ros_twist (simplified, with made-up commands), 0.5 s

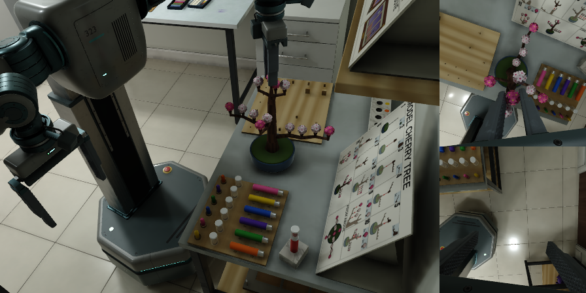R 383 -400 288, 0 0 -100, 0 -100 0, 128. L 569 121 315, 1 -2 -100, 67 -74 2, 25. Camera 950 -576 868, -46 54 -71, 82 55 -11

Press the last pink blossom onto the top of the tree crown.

right_twist: {linear: {x: -0.001, y: 0.000, z: 0.000}, angular: {x: 0.00, y: 0.00, z: 0.00}}
right_gripper: {position: 0.128}
left_twist: {linear: {x: -0.001, y: 0.000, z: 0.013}, angular: {x: 0.00, y: 0.00, z: 0.00}}
left_gripper: {position: 0.038}
